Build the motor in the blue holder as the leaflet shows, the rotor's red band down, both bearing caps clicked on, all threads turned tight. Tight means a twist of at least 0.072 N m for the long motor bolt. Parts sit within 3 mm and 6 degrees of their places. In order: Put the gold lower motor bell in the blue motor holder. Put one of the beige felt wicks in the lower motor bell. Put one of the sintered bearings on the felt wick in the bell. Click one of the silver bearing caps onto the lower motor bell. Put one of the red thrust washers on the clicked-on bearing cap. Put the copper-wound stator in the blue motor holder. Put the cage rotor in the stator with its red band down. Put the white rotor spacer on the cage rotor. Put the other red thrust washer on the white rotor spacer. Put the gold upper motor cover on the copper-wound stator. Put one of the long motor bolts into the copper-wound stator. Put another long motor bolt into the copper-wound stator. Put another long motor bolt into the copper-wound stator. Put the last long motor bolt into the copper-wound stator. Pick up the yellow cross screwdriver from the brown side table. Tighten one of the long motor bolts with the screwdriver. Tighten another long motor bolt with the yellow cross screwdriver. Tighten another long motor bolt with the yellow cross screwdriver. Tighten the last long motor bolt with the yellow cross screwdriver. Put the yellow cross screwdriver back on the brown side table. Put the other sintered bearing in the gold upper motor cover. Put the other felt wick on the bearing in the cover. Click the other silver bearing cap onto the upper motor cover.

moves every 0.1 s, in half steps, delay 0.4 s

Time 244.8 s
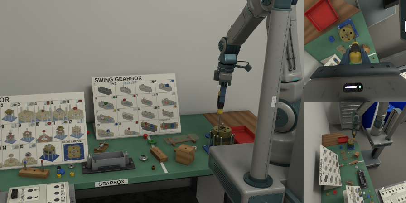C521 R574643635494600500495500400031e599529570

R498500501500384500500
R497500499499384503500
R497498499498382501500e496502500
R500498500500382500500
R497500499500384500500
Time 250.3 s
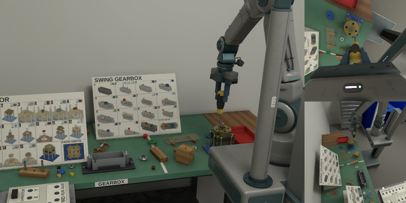C521 R573644635497600495572499430031e596530572

R499500498501382502500
R499500498501384502500
R499500498500384500500
R498500497500382500500
R499498498500382500500
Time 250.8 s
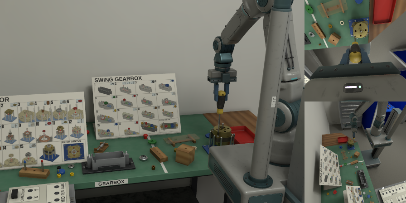C521 R573644635503600495595499531031e597531574

R502498499500384500500
R502500496498384501500
R502500496498382501500
R502500499501382502500
R502500499501384502500
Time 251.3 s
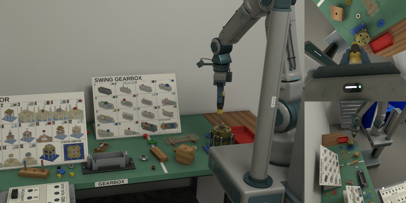C521 R572644635506600501505499600031e599530573

R502500499500392500500
R502506499500432500500
R500512500500474500500
R500510500
hold
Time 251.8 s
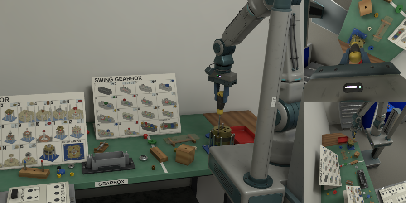C521 R573644634503600505420499560031e602529571

hold
R500504500500548500500
R498504501500598500500
R498504501499618498500
R498504501499618498500e479504508
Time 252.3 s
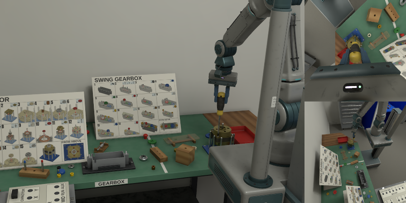C521 R573645634501600506406499533031e602529571

R501504502500620500500
R500504500500620500500
R501504502500620500500
R501504502499620498500
R501504502499620498500
